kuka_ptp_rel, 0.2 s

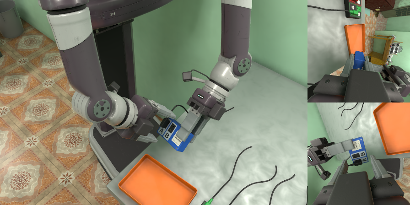R joints 16 22 78 58 65 49 -71, 424 -137 947, 15 67 -73, 3 -74 -67, 70. L joints -17 48 50 61 97 43 -72, 478 -94 929, 14 -74 -66, -7 -67 74, 30. Torso joints 842. Camera 741 -391 1519, -52 38 -76, 59 81 0

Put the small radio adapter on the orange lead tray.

R: PTP_REL {A1 -1.53, A2 2.94, A3 0.00, A4 -3.34, A5 1.11, A6 -0.25, A7 -3.31}
L: PTP_REL {A1 0.00, A2 -0.09, A3 0.07, A4 0.06, A5 0.05, A6 0.01, A7 -0.08}
L: GRIP(19.4)
